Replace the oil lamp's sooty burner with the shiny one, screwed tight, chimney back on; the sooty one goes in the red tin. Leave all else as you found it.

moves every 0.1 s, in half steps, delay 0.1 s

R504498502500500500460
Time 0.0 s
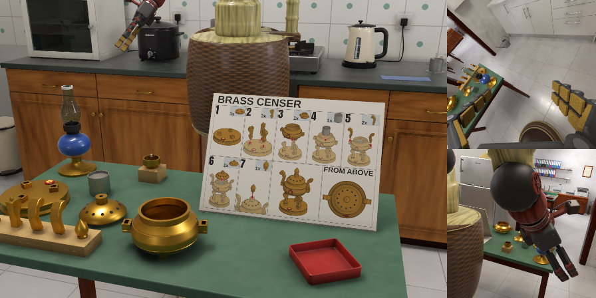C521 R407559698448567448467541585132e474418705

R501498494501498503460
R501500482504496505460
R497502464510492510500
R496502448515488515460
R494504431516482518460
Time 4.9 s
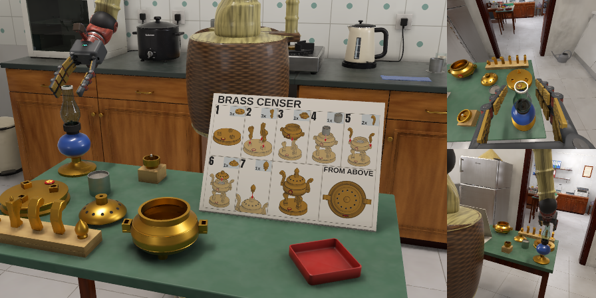C521 R392574574476557421404500529068e449439643

R501498503500500500460
R502498501500500500460
hold
R504496502500500500460
R503496504500500500465
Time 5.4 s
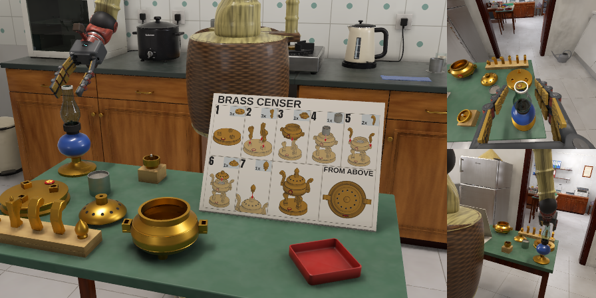C521 R392574574477557421404500529057e449439642

hold
hold
hold
hold
R502494501
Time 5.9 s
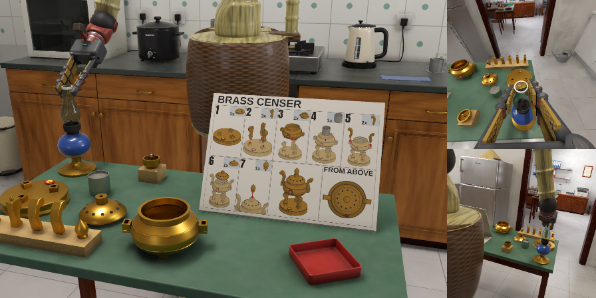C521 R392574574477557421404500529030e449439643

R502482501500500500495
R504466502
R503454504
R501452503
R502460501
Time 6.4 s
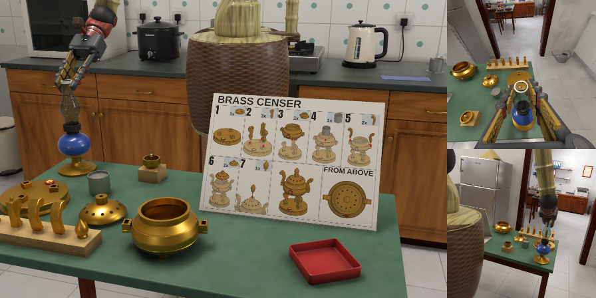C521 R392567574476557421404500529030e453433644

R502472501
R501486503
R501492503
hold
R504496502499500502500
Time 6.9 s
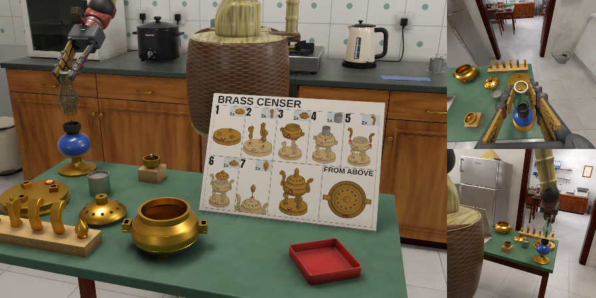C521 R392563574477557421404501529030e455431644

hold
hold
R517496498500496500500
R534498491500494500500
R555502482500490500500
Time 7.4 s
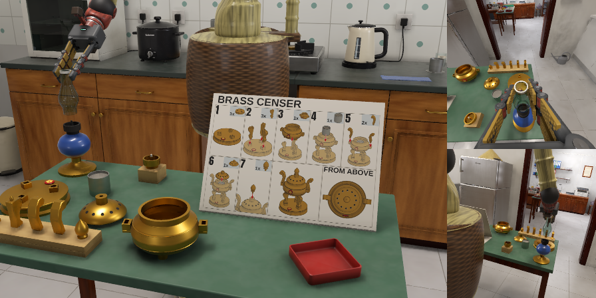C521 R394563574478557421404500527030e456430644

R572508476500486500500
R584524471500484500500
R587540470498482499500
R580564475498484499500
R563580480498486499500
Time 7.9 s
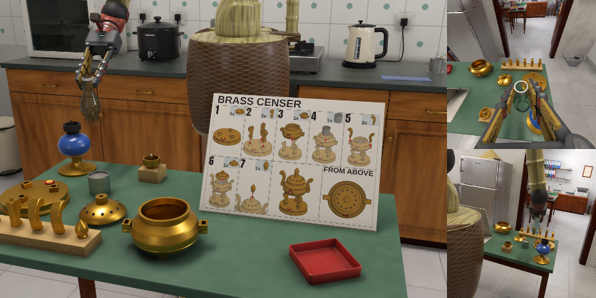C521 R413570566488557419401500515030e457435638

R546590486500490500500
R533592493500494500500
R522586498
R513578500
R506564501
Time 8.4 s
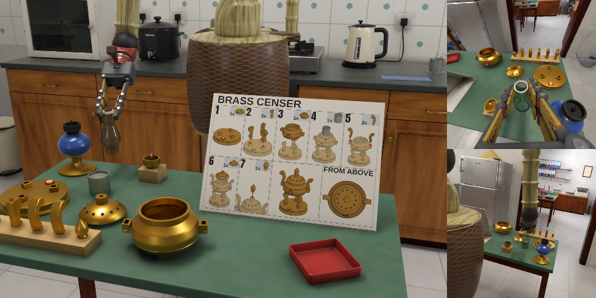C521 R422593563494556418400500508030e448454631

R503554504
R501538503
R503528504
R503520504
R503514504
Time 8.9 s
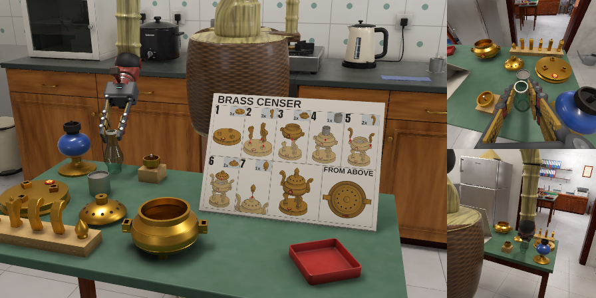C521 R423605563493557418400500508030e445464629

R501506503500498500500
hold
hold
hold
R502496501500502500530
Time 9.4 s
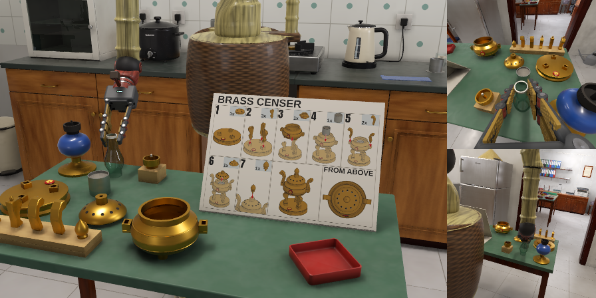C521 R423607563494557418400500507030e444465629

hold
R502498501499500502500
hold
hold
hold
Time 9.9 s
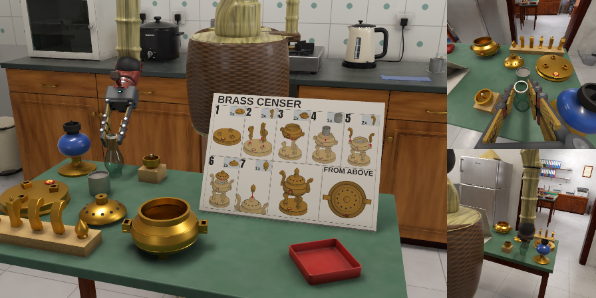C521 R423607562493557418400500508030e444465629

R503496504
hold
hold
hold
hold
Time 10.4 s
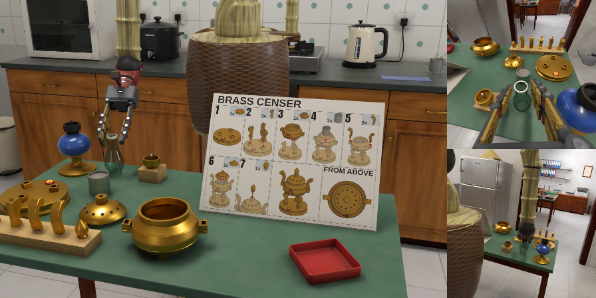C521 R423607563493557418400500508049e444465629

hold
R502494501
R503482504
R502464508
R502442513
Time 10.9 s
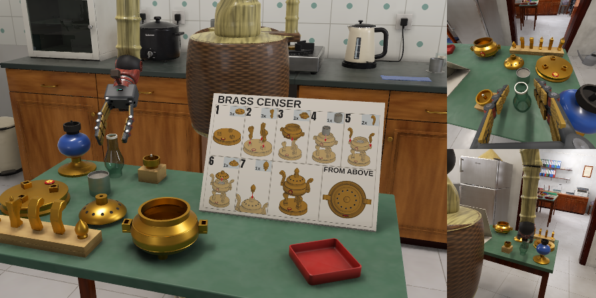C521 R423604563493557418400500508060e445462630

R500426516503500499500
R489420517512504495500
R476422519523508492510
R466440516530512491500
R464460512533512490500
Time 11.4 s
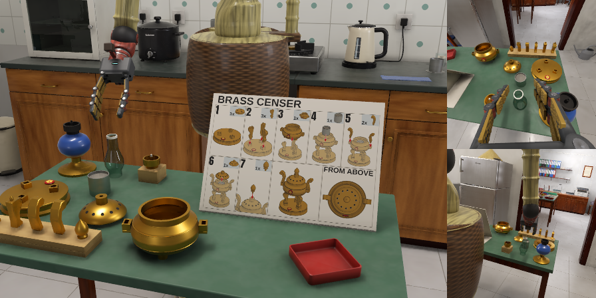C521 R419587567492565425401502513060e452444633

R463478510533512489500
R460484510535514490500
R460488510535514490500
R463488510535514490500
R466492509533514490500
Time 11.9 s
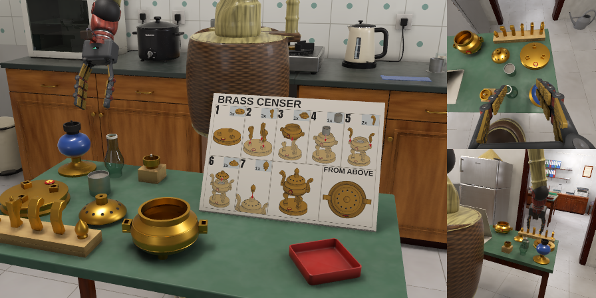C521 R408582569492587451404506527070e454428628

R468494508529512493500
R471494507526510494500
R474494506526510494500
R475494505524510493500
R474494506526510494500
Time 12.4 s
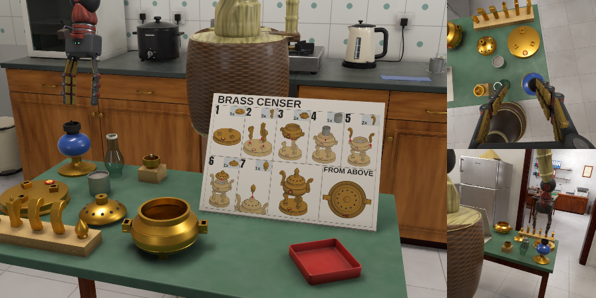C521 R400580570495596474408505538070e450423620

R470494509529512493500
R469496511529512493500
R469500511526510494500
R477512508521508495500
R485524506515506497500
